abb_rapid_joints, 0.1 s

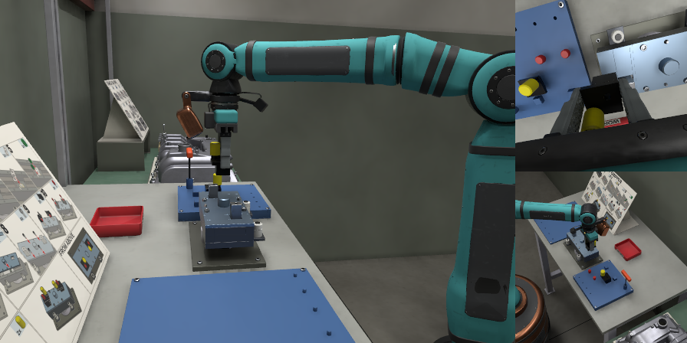R joints 18 -3 95 0 89 -34, 594 -176 1042, 0 1 -100, -26 96 1, 46. Camera 450 753 1241, 7 -97 -23, -100 -8 3
MoveAbsJ [18.3,-3.3,94.7,0.2,88.8,-33.6], vmax, fine, tool0;
g_MoveTo 45.5;

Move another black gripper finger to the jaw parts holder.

MoveAbsJ [21.5,-1.0,95.8,-0.2,85.2,-36.8], vmax, fine, tool0;
g_MoveTo 35.5;
